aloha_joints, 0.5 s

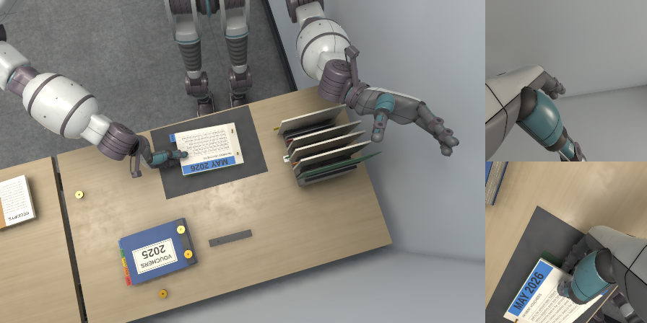R joints 30 58 -58 113 67 -60 128, 441 -156 43, -6 87 -50, 7 -49 -87, 14, tips 21 41 153, 30 76 155, 6 76 155. L joints 2 12 5 130 114 31 -3, 574 372 523, 81 -17 56, -22 -97 2, 119, tips 21 14 152, 30 -130 154, 6 -130 154. Torso joints 569. Base. Camera 703 12 1189, -19 3 -98, 13 99 1
[0.034, 0.212, 0.091, 2.266, 1.983, 0.543, -0.054, 1.00, 0.021, 0.014, 0.152, 0.030, -0.130, 0.154, 0.006, -0.130, 0.154, 0.523, 1.009, -1.019, 1.969, 1.173, -1.044, 2.233, 0.12, 0.021, 0.041, 0.153, 0.030, 0.076, 0.155, 0.006, 0.076, 0.155, 0.569, 0.000, 0.000, 0.000]

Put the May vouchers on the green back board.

[0.033, 0.213, 0.091, 2.267, 1.983, 0.542, -0.053, 1.00, 0.021, 0.013, 0.152, 0.030, -0.130, 0.154, 0.006, -0.130, 0.154, 0.549, 1.012, -1.036, 2.004, 1.046, -1.143, 2.324, 0.13, 0.021, 0.042, 0.154, 0.030, 0.079, 0.155, 0.006, 0.075, 0.155, 0.569, 0.000, 0.000, 0.000]
